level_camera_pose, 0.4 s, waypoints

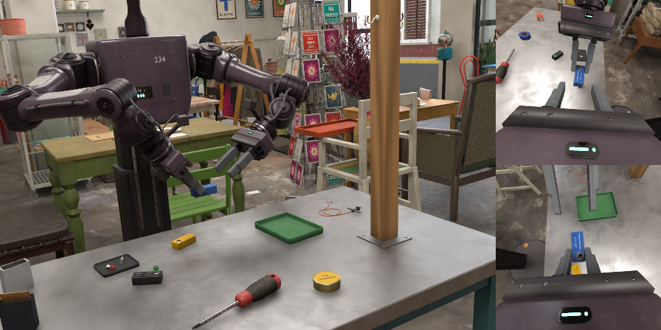R -144 337 1116, 53 79 32, 52 0 -85, 24. L -73 307 1159, -70 55 -45, -56 -3 83, 50. Camera 1337, -2 25 97, 100 7 0
R464584529553579532552500415024 L482577540430555455444497583050

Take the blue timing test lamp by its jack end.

R464584529553579532552500415000 L480578539430557457448500585050
